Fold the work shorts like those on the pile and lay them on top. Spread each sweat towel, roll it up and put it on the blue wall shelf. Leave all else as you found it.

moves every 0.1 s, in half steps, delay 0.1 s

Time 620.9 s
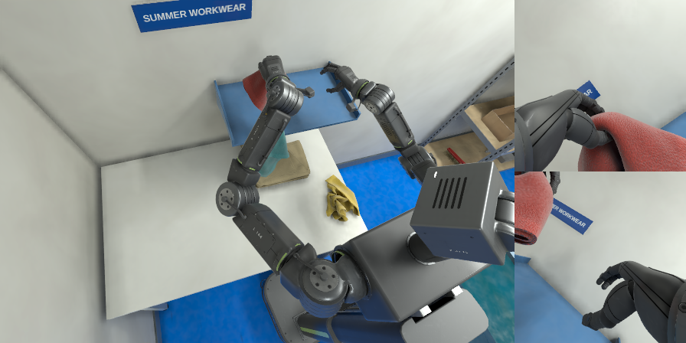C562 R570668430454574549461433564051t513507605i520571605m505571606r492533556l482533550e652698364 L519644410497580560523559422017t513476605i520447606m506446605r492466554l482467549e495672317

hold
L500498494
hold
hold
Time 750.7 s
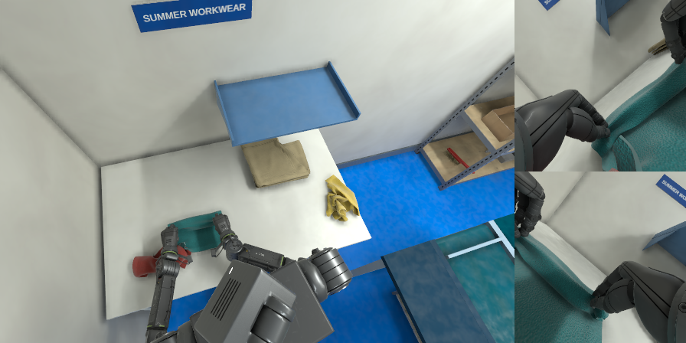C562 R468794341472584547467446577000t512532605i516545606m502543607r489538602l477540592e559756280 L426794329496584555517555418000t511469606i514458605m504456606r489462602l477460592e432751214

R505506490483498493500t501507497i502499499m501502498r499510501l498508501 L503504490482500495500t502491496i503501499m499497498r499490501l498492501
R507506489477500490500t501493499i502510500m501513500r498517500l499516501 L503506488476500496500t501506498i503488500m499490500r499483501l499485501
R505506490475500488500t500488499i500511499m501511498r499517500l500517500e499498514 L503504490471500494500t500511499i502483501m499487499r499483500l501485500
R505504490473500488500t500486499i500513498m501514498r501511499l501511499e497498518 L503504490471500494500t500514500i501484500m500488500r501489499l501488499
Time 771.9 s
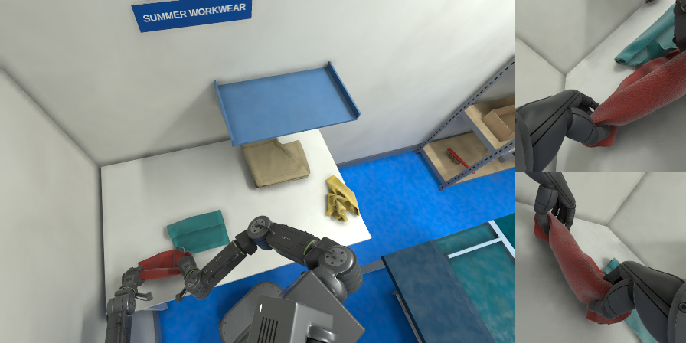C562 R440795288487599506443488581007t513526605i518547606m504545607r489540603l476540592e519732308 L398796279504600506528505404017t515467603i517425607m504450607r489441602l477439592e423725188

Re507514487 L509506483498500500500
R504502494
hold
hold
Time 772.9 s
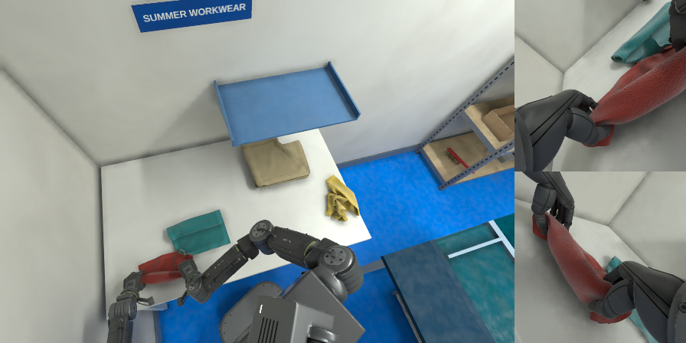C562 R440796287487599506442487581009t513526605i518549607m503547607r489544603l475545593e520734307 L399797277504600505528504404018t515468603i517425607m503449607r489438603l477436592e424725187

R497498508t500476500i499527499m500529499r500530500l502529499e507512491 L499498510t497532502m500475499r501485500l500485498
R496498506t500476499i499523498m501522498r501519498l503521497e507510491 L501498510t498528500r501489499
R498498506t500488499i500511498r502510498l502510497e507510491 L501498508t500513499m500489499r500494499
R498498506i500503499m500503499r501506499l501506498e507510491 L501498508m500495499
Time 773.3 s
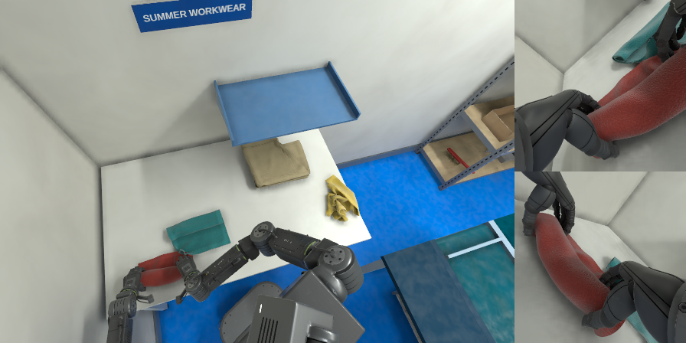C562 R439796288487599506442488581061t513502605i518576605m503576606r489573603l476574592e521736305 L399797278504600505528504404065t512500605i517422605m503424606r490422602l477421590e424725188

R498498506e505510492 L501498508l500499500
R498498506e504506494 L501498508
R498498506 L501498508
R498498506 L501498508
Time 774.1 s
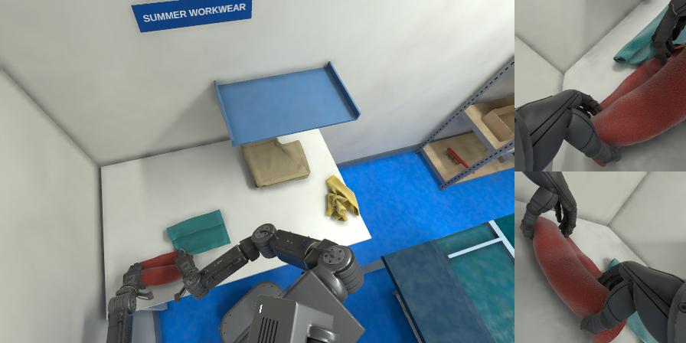C562 R437796290487599506442488581062t512502605i518577605m503576605r489577602l477578591e522737304 L398797281504600505528504404066t513500605i517422605m503421605r489421602l477421590e424726191

R498498506
R498498506
R498498506
R500492504 L504492500
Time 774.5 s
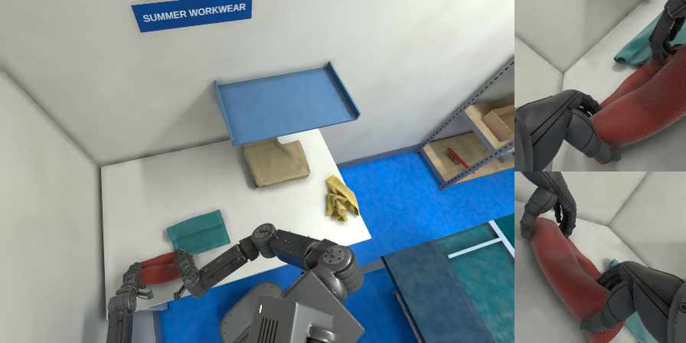C562 R437796291487599506442488581062t512502605i518577605m503576605r489577602l477578591e521736305 L398797281504600505528504404066t513500605i517422605m503421605r489421602l477421590e424726191

R502484502502500502500 L504484500
R502474500506500504500 L502472498
R502464496509500507500e504502502 L502464498
R502458494509498507500e528536468 L502458498504500502500
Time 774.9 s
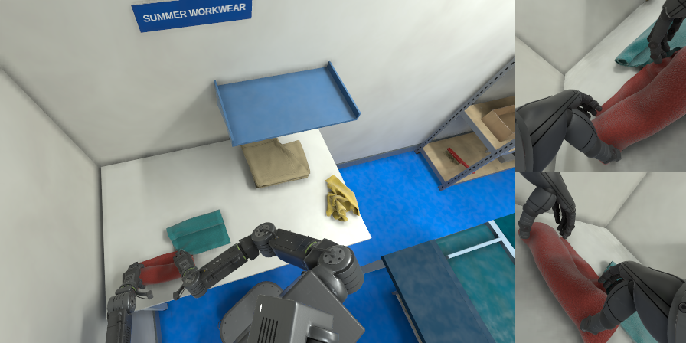C562 R436792291485599509443484580062t512502605i518577605m503576605r489577602l477578591e522736305 L398794281504600505528504404066t513500605i517422605m503421605r489421602l477421590e423725190

R504458498509500507500e542552449 L504458498506500502500
R506466502508500505500e540550445 L504462500508500501500
R506474504508502505500e527534458 L504470500506500502500
Re514520473 L504482500504500502500
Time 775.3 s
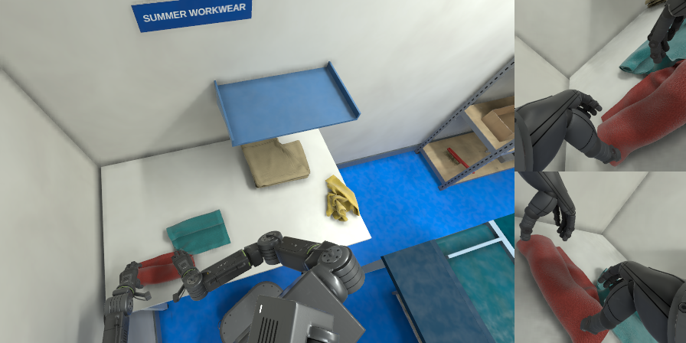C562 R436786291482598513443479579062t513502605i518577605m503576605r489577602l477578591e528743298 L398787281503600509528508404066t513500605i517422605m503421605r489421602l477421590e422722187

R502492502
hold
R504498500 L502496500
hold
hold
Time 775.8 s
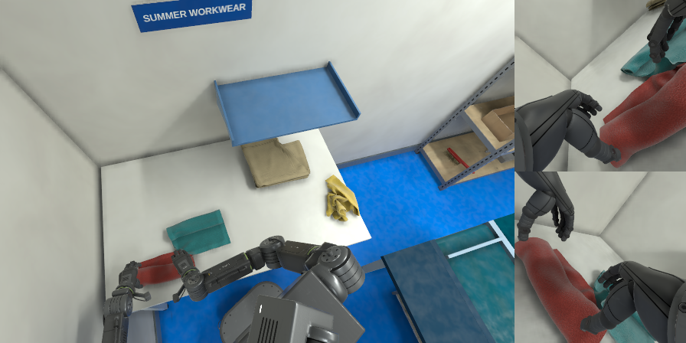C562 R436785291481597514444478579062t513502605i518577605m503576605r489577602l477578591e529745296 L398787281502600510528509404066t513500605i517422605m503421605r489421602l477421590e422722186

R508498495498500500500t500506500i500493500m500495500r500495500l500495501 L506498496t500495500i500506500m500506500r500506500l500505501
R511500491494498498500t500510500r500490500 L507498491t500489500i500511500m500511500r500512500
R517500485490498499500t500505500i500494500m500495500r500496500l500496501e515510491 L513498485498500500500t500494500i500501500m500504500r500506500
R521500482486498499500t500504500i500495500m500495500r500495500l500495500e521514488 L517498481496500498500t500494500i500502500m500501500r500505500l499503500
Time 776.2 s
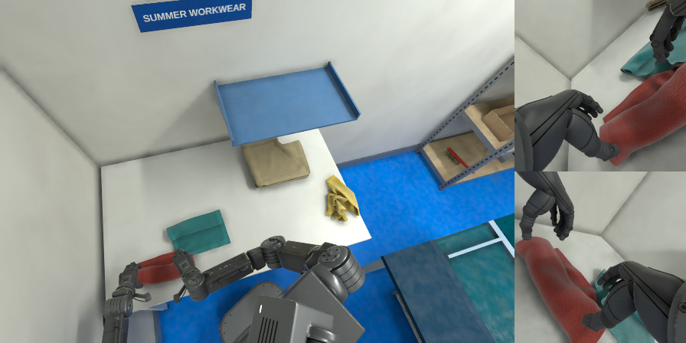C562 R438786290482598511443480580049t513509605i518570605m503572605r489570603l477573592e530745296 L399786280502600509528508404051t513493605i517429605m503429605r489430602l478428593e422722185

R523500480484498499500t500499500i500499500m500499500 L518500477494500498500t500499500i500502500m500502500l499498499
R523502480484498497500t500506500i500497501m500499500 L518502475494500498500t500496500m500505500r500503500l499500499
R519502485484498497500t500501500i500499500m500498500 L515504479i500504500m500505500l500498498
R517504487484498497500t500504500i500497500 L513510485500500500500t500493500i500503500m500501500l500500498
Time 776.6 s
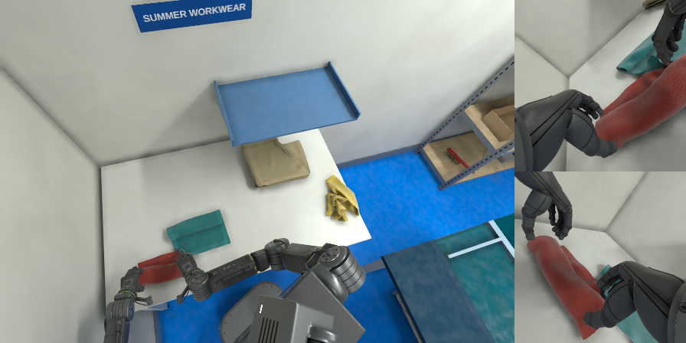C562 R441786287483598502442488581044t513512605i518567605m503569605r489567603l477569592e534748295 L401787276503600506528505404045t513489605i517431605m503432605r489432602l478432593e422721182

R513506491484498499500t501510498i500494499m500495499 L509516489504500500500t500499500m500501500l499495498
R509508491486498499500t500500499i500501500m500499500 L506524494506500502500t500496500i500503500m500502500l499500498
R508518493494498502500t500497500i500502500 L504526496506500502500t500502500i501500500m500501500
R506530494502498504500 L504528496506500504500l500502500
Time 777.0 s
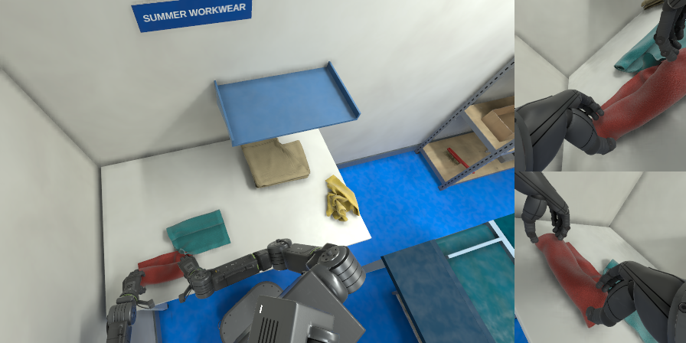C562 R442788285483598494441495580039t513514604i518566605m503567605r489567603l477569592e536748295 L402790275503600509528508404039t513486605i517434605m503434605r489433602l477431591e423722181

R506538496506500506500 L504528498506500504500i500499500
R506540496509500507500 L504528498508500503500
R504540498509500507500 L504528498508500503500
R504538498511500509500 L504526498510500503500
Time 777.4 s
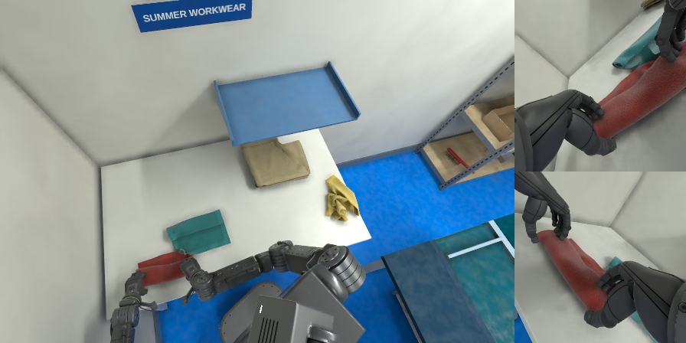C562 R443794284480598498441489580042t513512604i518566605m503567605r489567603l477569592e537750293 L402795275501599513528512405042t513488605i518433605m503433605r489433602l477431592e425724181

R504530498511500507500 L504520500
R504522498509500507500 L502514500508500501500
hold
hold
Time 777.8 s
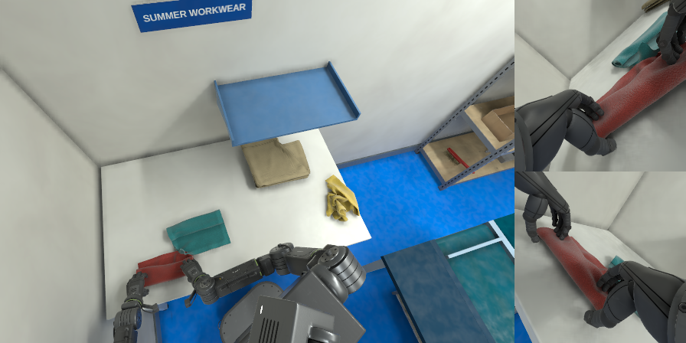C562 R443798284476597503442483579043t513512604i518567605m503567605r489568602l477569592e538750292 L402798275500598518528517405042t513488605i517433605m503434605r489433602l477431592e426725181

Rm500499500r500499499
R502504500
Rr501499500
L504502500
hold
Ri500500501 Lm501499501
R500504502t500505500i500495500m500495500r500495500l500495500 L502500502t500495500i500505500m500504500r500505500l500505500
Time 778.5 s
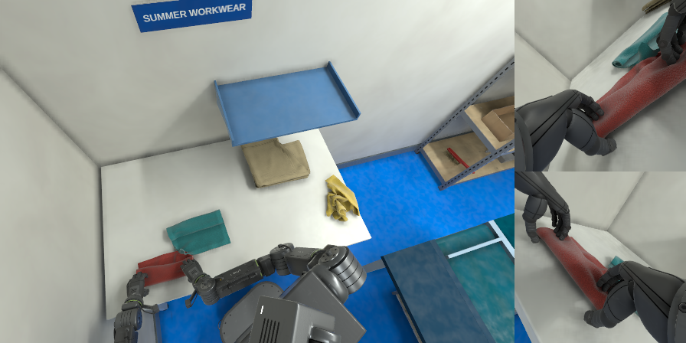C562 R443798284475597504442482579043t513512604i518567605m503567605r490567602l477569592e538750291 L402798275500598519528518406042t513488605i517434605m503434605r489433602l477431592e426725181

R498502506i500495500 L500500506m500505500
R497502508t500505500i500494500m500495500l500495500 L499500510t500495500i500505500m500505500r500505500l500505500
R497502508t500504500i500495500m500495500r500495500l500495500 L499500510t500495500i500506500m500505500r500505500l500505500
R497500508t500504500i500495500m500495500r500495500l500495500 L501498508t500495500i500505500m500505500r500505500l500505500
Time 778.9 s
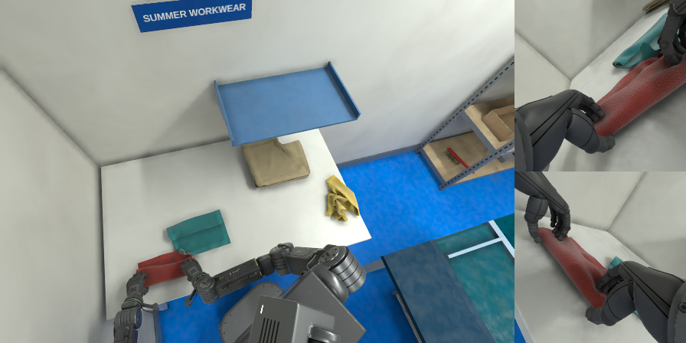C562 R442798285475597504442482579032t513517604i518561606m504562605r490562602l477562592e538750292 L402798276500598519528518406031t513482605i517439605m503439605r489439602l477438592e426726182

R497500508t500504500i500494500m500496500r500496500l500495500 L501498508t500495500i500505500m500504501r500505500l500505500
R496502506t500504500i500494500m500496500r500496500l500495500 L501500508t500495500i500506500m500504501r500505500l500505500
R496502506t500504500i500494500m500496501r500496500l500495500 L501500508t500495500i500506500m500505500r500505500l500505500
R496500506t500504500i500494500m500496501r500496501l500495500 L501500508t500495500i500506500m500505500r500505500l500505500
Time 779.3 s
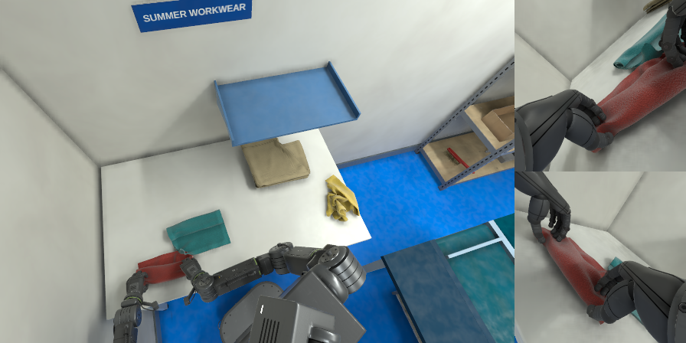C562 R441798287475597504442482579022t513522604i518556606m504556605r490557601l476556592e537750292 L401798277500598519528518406019t513477605i518445606m503445605r489444602l477444592e426726183

R498500506t500504500i500493499m500496500r500496501l501495500 L501500508t500494500i500507500m500505500r500505500l500505500
R498500506t500504500i500493499m500495500r500496501l501495500 L500500506t500494499i500507499m500505500r500505500l500505500
R498502506t500505500i500493499m500495500r500495500l500495500 L500500506t500493499i500508499m500505500r500506500l500505500
Rt500505500r500495500l500495500 Lt500492499i500508499m500506500r500506500l500505500
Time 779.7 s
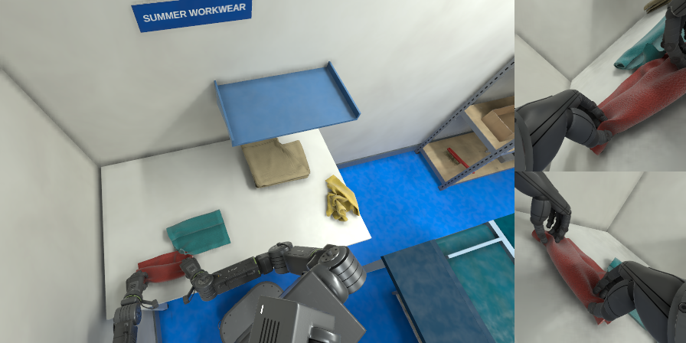C562 R440797288476597504442482579013t513524605i518549606m504551605r490552602l477550592e536749293 L401797278500598518528518406012t513474605i518451606m503450606r489450603l476450592e426726184

R500502502t499506500i500494500m500495500r500495500l500495500 Lt500498499i500508499m500506499r500506500l501506500
Rt499508499i500494500m500495500r500495500l500495500 Li500508498m500507499r500506499l501506500
Rt499504499i500493499m500495500r500494500l500495500 Lt500497499i500504499m500507499r500507499l500506500
Ri499492498m500494499r500494499l500495500 Lm500507499r500506499
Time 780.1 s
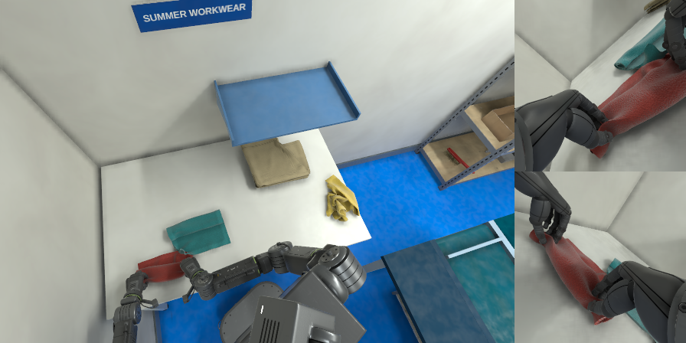C562 R440797288476597504442482579009t513525606i518546606m504548606r490548603l476544592e536749293 L401797279500598518528518406011t512477605i518454606m503454606r489457602l477458592e425726185

Ri499496499m500493499r500493499 Lt500492499i499504499m501502499r501505500
Rm500493499r500493499 Lt501486497i499508498m501504498
Rt499508498i500496499m500498499r500493499 Lt502480494i499511496m501506497
Rt500514497i500493498m500497498r500497499 Lt502479493i499512495r500502499
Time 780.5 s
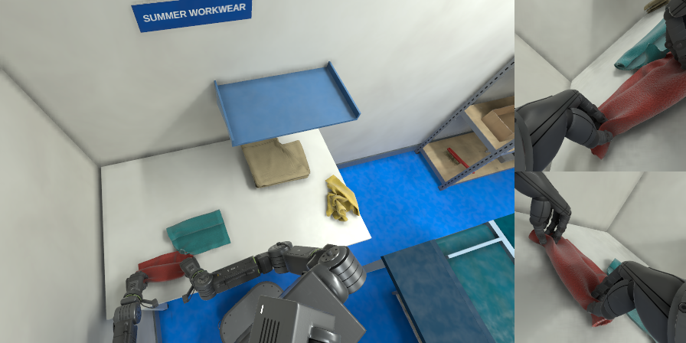C562 R440797288475597504441482579008t513523606i518544606m503545606r489543603l477540592e536749293 L401797279500598519528518406008t513475605i518455606m503455606r489460603l476460592e425726185

Rt501520494i499490496m500496497r501496498 L502502500
Rt501522493i498489495m501495497r501496498
hold
R504498500498500498500r501497499e497496508 L502496500496500500500
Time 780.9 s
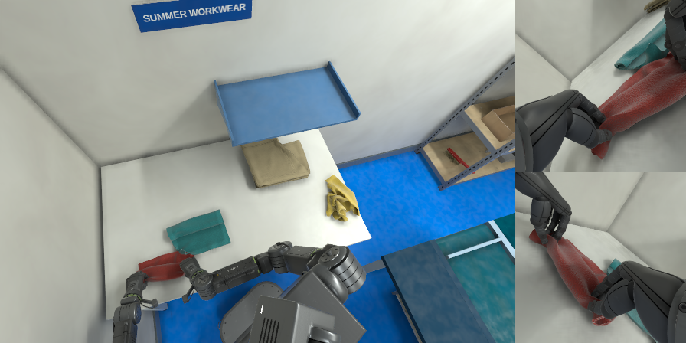C562 R440797288476597504441482579006t513526605i516544606m504545606r489542603l477540592e536749293 L401797279500598519528518406006t513474605i518455606m503455606r489460603l476460592e425726185

R504490500494500496500 L502486500492500499500
R502480504489500493500 L500476502488500497500
R500470506485500491500i501488496 L500466506484500495500m500506497
R499466508485500489500r500498499 L501464508481500493500
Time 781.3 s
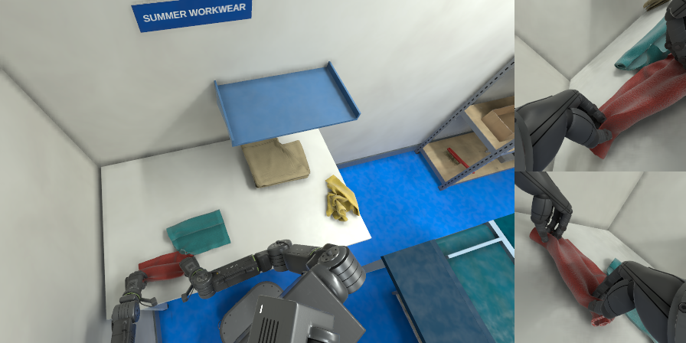C562 R440795288479598499441488580006t513526605i517544606m504545606r490541602l477540592e536748295 L401794279502599513528512405006t512474605i518456606m503456606r489460603l476460592e424725185

R499468508483500487500 L501466510479500493500i499511496
R499472512483500487500 L499472514477500494500
R497476514483500487500t500521493m500494498 L499476516477500494500
R495480518483500487500 L497480520478500496500
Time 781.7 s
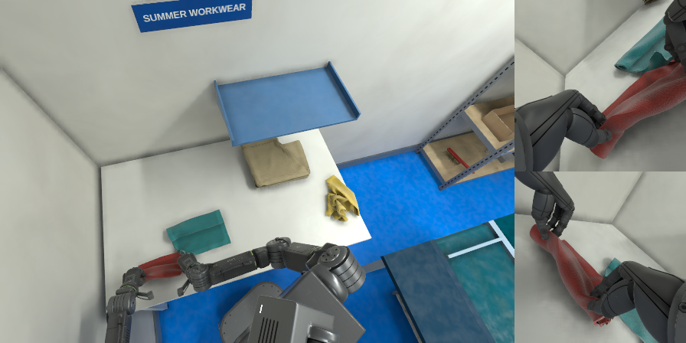C562 R440790290486598490441500580005t514525606i519542606m504545606r490540602l477540592e534747297 L400790281505600501528499404005t512474605i518457606m503456606r489461603l476460592e422723189

R495482520483500487500 L495484520480500495500t502480494
R494486525483500487500t500522493m500494498 L496488524479500493500i499510496
R494490527483500487500 L494490527479500493500m501506498
R492494531483500489500i497490496 L494494530477500494500
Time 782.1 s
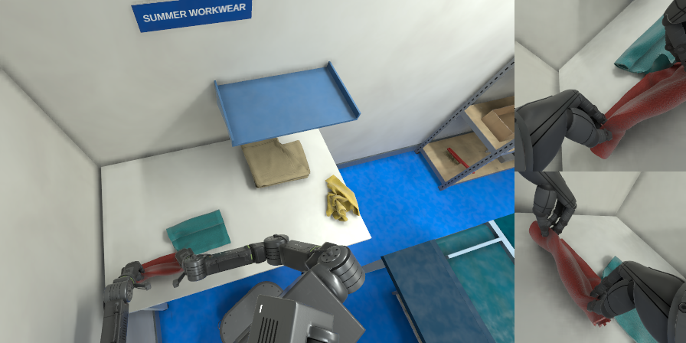C562 R438788293493598480441512580005t514525606i519542605m504544606r490540602l477540592e530745299 L399788284509599489528487405005t513475605i518457606m503456606r489461603l476460592e420723197

R492498535483500489500i497489495m500494497e476476528 L492496533478500496500t502479493i498511496
R491502539483500489500t501523492e473468536 L493502537478500496500
R489506545485500489500e469460542 L491506541480500495500m500506497
R489514545487500491500e471462538 L491512543484500495500i500510496
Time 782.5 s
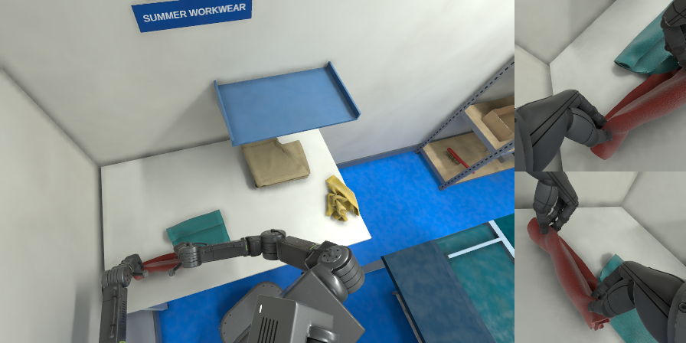C562 R437788299500596471442523578005t513525606i517542605m503543606r490540602l477540592e527740304 L397788290512596477527474407004t512475606i516459605m503457606r489461602l476460592e420723209

R491522541e476470526 L491520541490500497500
R494524532 L494522532494500498500
R496522522 L496522524
R499516514 L499516514t502477493
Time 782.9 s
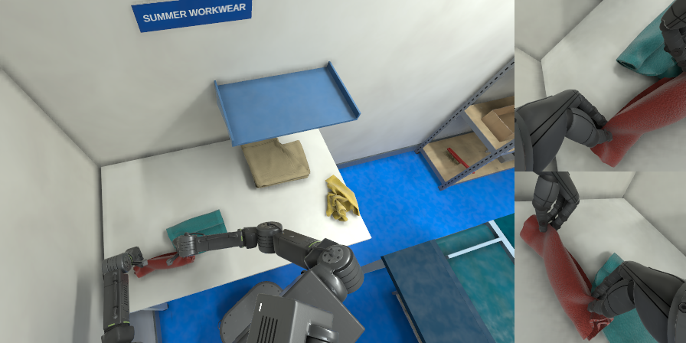C562 R435792305502595468443528577005t513525606i517542605m503543605r490540602l477540592e524736307 L396792296514595472527469409004t512475606i517459605m503458605r489461602l476460592e422723220

hold
L502502502500500502500
Lm501506498
hold
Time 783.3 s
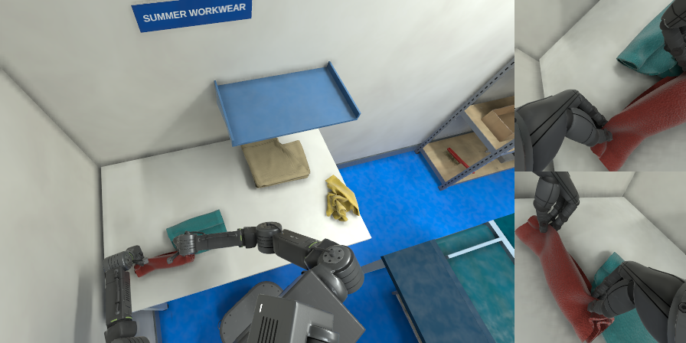C562 R435793306502595468443527577005t513525606i517542605m503543605r490540602l477540592e523736307 L396793297514595472527469409004t512475606i517459605m503458606r489461602l476460592e423723222

Lm501506497
Li500510496
hold
hold
Lt501476492m500507497
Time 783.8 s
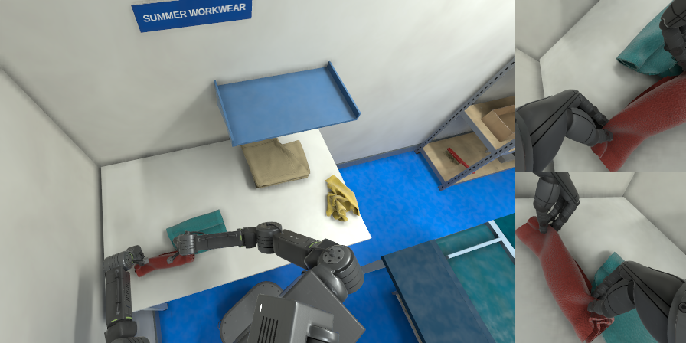C562 R435793306502595468443527577005t513525606i517542605m503543605r490540602l477540592e523736307 L396793297514595472527469409004t513476606i520460605m503458606r489461602l476460592e423723222

hold
Lm501507497
hold
hold
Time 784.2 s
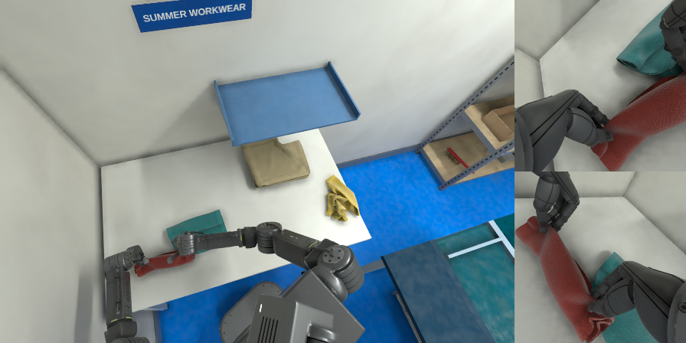C562 R435793306502595468443527577005t513525606i517542605m503543605r490540602l477540592e523736307 L396793297514595472527469409004t513476606i521460605m503458606r489462602l476460592e423723222

hold
R500500506498500498500 L501500508498500500500
R497502516494500494500e481482509 L497502514494500498500
R494504523491500493500e475474512 L495504520492500499500
R494504525491500493500e473472512 L497506520492500499500
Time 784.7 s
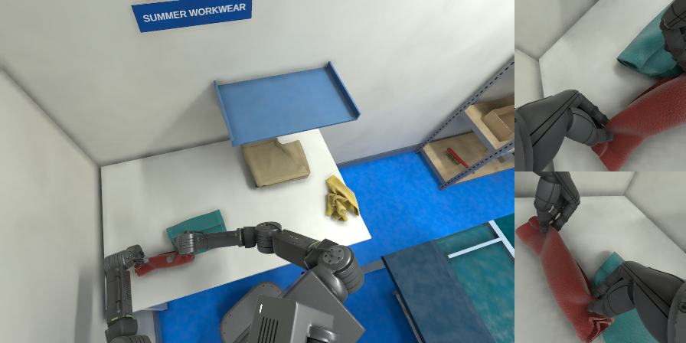C562 R434794307504594466443530577005t513525606i517542605m503543605r490540602l477540592e521734308 L395793298514594470527467409004t513476606i521460605m503458606r489462602l476460592e424723226

R495502518494500496500e480478507 L499504516494500498500
hold
hold
hold
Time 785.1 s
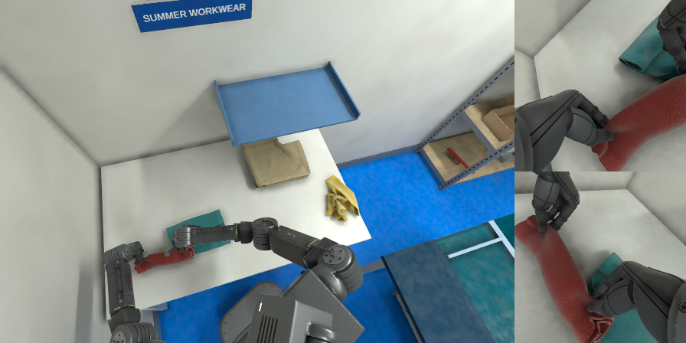C562 R433794310506593463444534576005t513525606i517542605m503543605r490540602l477540592e519732309 L394794300515593467526464411004t513476606i521460605m503458606r489462602l476460592e426722231

hold
hold
R500494504502500502500t501520494i500492497m500497499r500502500l499502500 L500492504504500502500t501479493i496507497m500504497r500498501l500498500
R499490508504500504500t500508497i501503500m500506500r499511501l498508501 L501488508506500504500t500490496i497496500m500494499r500492501l498491501
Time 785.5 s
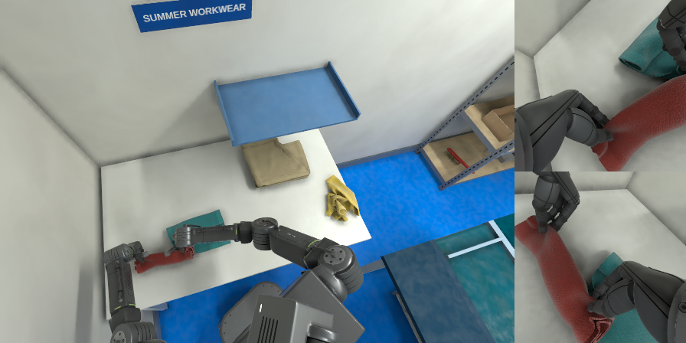C562 R433794310506593463444534576005t513525606i517542605m503543606r490540602l476540592e519732309 L394794301515593467526464410004t513476606i520460605m503458606r489462602l476459592e425722231

R497486510506500506500t500495498i501516501m500513499r499521502l499520501 L501486510510500503500t500504498i499483501m500481500r499479501l499482501
R497486508508500505500t499490499i500520500m500515500r500521501l500519500 L501486510510500503500t500509499i500479501m500480500r500480500l501478500
R497490508508500505500t499487499i499519498m500516499r500513499l502515499 L501490508510500503500t500512500i499480498m500485499r501487499
R499494508508500505500t499492500i499510499m500509500 L501492508510500503500t500507500i499489498m500494499r501492499l502493499
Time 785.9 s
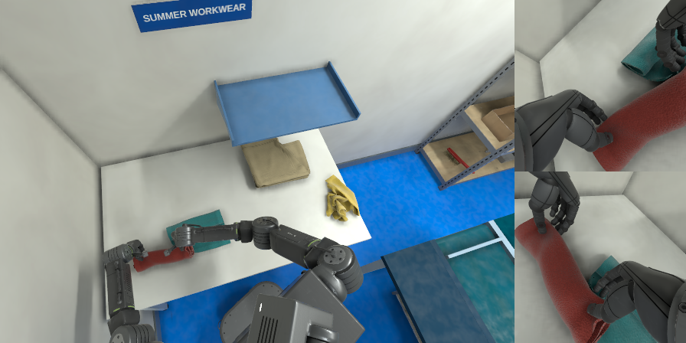C562 R432792312503594467443529577030t513518604i518561606m503559605r489562603l476561592e520731310 L394792303513595473527470409031t512482605i518440606m503438606r489441603l476437593e425722229

R499496510509500507500t500497500i500503500r500502499l501505499 L501496508510500503500i500496499l501497499
R499498510509500507500i500499500 L501496508510500503500i500501500
R499498508509500507500t500501500 L501498508512500503500
R499498508508500505500i500499500 L500498506512500503500r500499500
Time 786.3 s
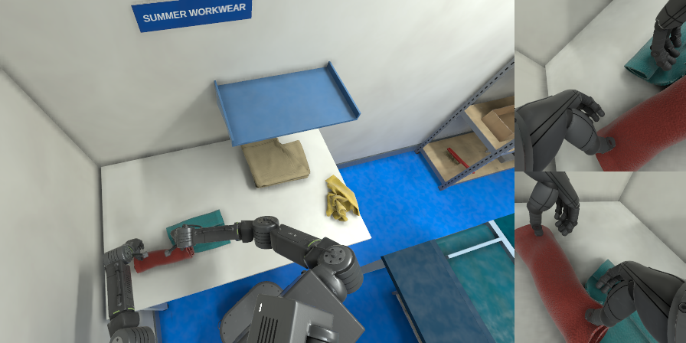C562 R431792314500596471442523578036t512514604i517563605m503564605r489564602l477565591e521732311 L393792304512597478527476407036t512485604i518437605m503436605r490437602l477435592e425723227

R500498506508500505500 L500498506512500503500t500499500m500501500
R500498504509500507500 L502498504510500503500
R502492502509500507500 L502490502510500503500
R504482500511500509500 L504480500512500503500
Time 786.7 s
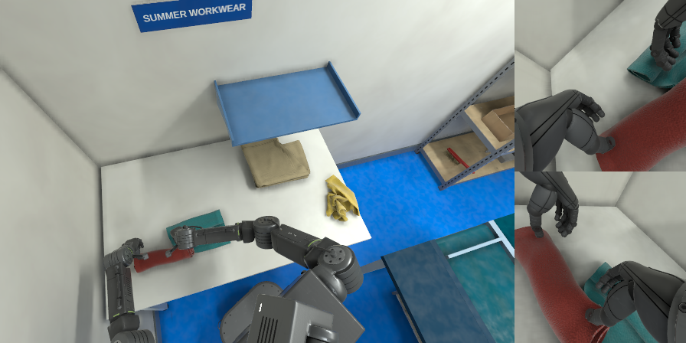C562 R430792315496597476441517579036t513515604i517563605m503564605r489564602l477566591e522733311 L393792305510598485528482406035t513484604i517437605m503437605r490436602l477434592e425724225

R506470498517500513500 L504464498516500505500
R508460497523500514500 L506456496519502507500
R510454497527500516500 L508452495521504507500
R516452499527500514500 L510452497523504506500
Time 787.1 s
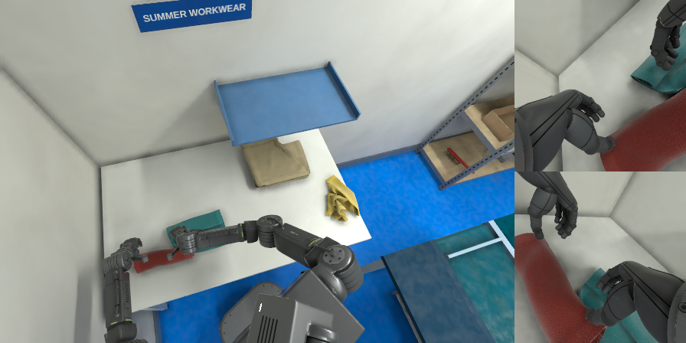C562 R431786315489599488441503580036t513515604i517563605m503564605r489564602l477566591e525734313 L393786305506600494527493404035t513484604i517437605m503437605r490436602l477434592e423724218

R516458499523500512500 L512460499520504505500
R516468501519500509500 L512470501516504503500
R512480501 L508482499
R508490501506500504500
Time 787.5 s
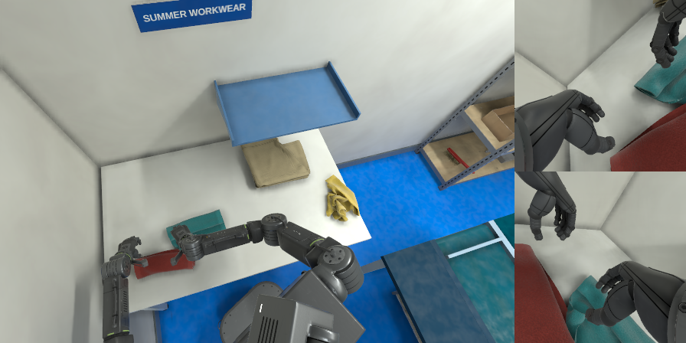C562 R433780315483599499441491580036t513515604i517563605m503564605r489564602l477566591e529735314 L394781306504600504525503403035t513484604i517437605m503437605r490436602l477434592e422724212

L504496500
hold
hold
B501500499
B507501489
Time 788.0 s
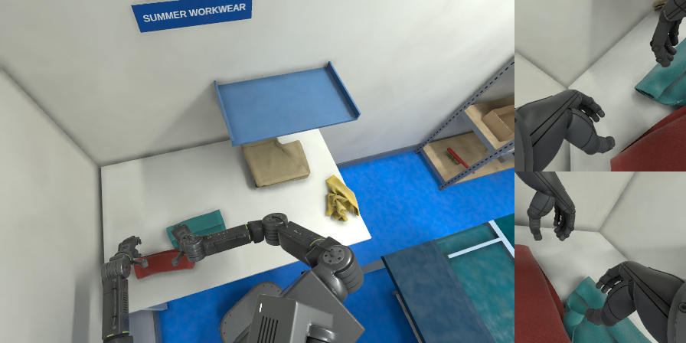C562 R433780315482598500441489580036t513515604i517563605m503564605r489564602l477566591e529735315 L395780306504600505525503403035t513484604i517437605m503437605r490436602l477434592e422724212

R502498500 B516503472
B524504460
B525503460
B517502472
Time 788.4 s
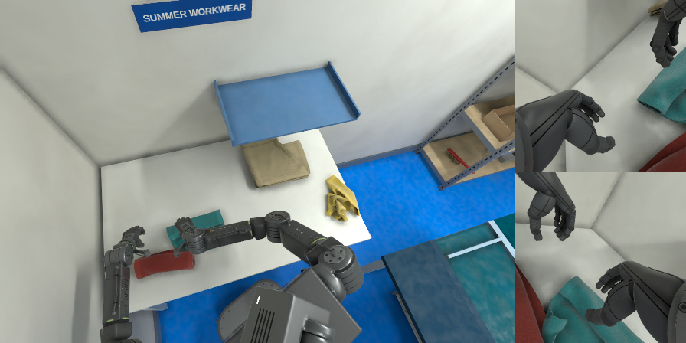C562 R436780329483598502448489585036t513515604i517563605m503564605r489564602l477566591e532735321 L396780323505600504516503401035t513484604i517437605m503437605r490436602l477434592e414724230

hold
hold
L507488485502500502500
hold
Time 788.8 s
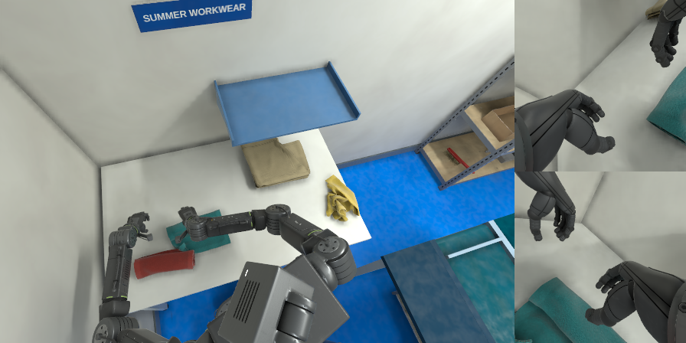C562 R437780334482598502451489587036t513515604i517563605m503564605r489564602l477566591e533735322 L398780329505600504513503401035t513484604i517437605m503437605r490436602l477434592e413724232

L499504508
hold
hold
hold
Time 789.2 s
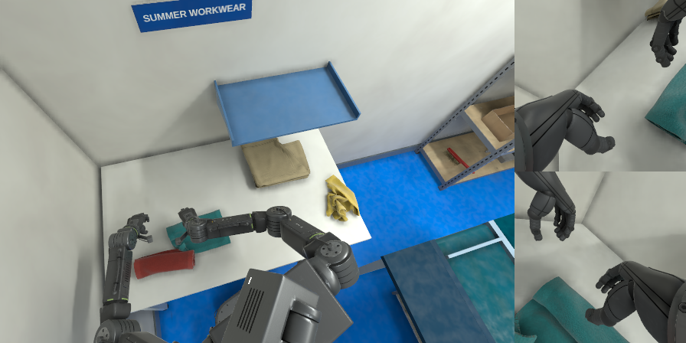C562 R437780334483598502451490587036t513515604i517563605m503564605r489564602l477566591e532735322 L397781330505600504513503401035t513484604i517437605m503437605r490436602l477434592e413724233

hold
hold
hold
hold
